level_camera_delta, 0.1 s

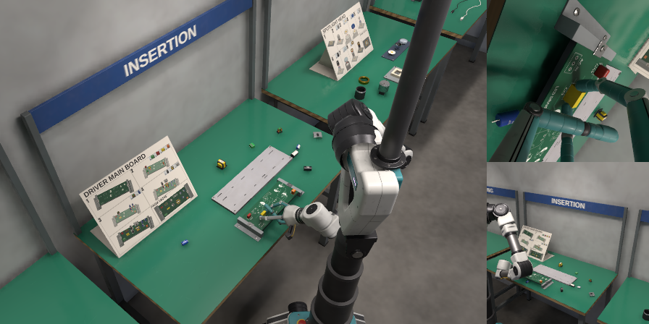R 89 1473 1138, -59 64 49, -50 -76 41, 49, tips 0 53 154, 17 8 203, -18 9 203. Base. Camera 1513, 0 71 70, 100 0 0

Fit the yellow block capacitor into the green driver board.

R500501500t500500500i504502500m496502500 B500500500
